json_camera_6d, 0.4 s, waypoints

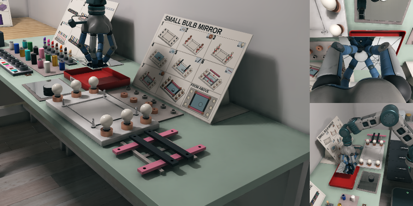R -211 -166 1388, -4 93 37, 12 -37 92, 36, tips 0 -28 157, 27 0 157, 0 27 157, -28 0 157. Camera 501, 4 -92 -38
{"arm": {"position": [-0.211, -0.166, 1.388], "rotation": [-0.992, -0.082, 0.092, 0.116, -0.367, 0.923], "gripper": 0.036, "thumb": [0.000, -0.028, 0.157], "index": [0.027, 0.000, 0.157], "middle": [0.000, 0.027, 0.157], "ring": [-0.028, 0.000, 0.157]}}

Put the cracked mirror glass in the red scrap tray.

{"arm": {"position": [-0.220, -0.141, 1.439], "rotation": [-0.993, -0.080, 0.091, 0.115, -0.376, 0.920], "gripper": 0.021, "thumb": [0.000, -0.007, 0.147], "index": [-0.003, 0.000, 0.140], "middle": [0.001, -0.005, 0.138], "ring": [0.005, 0.000, 0.139]}}
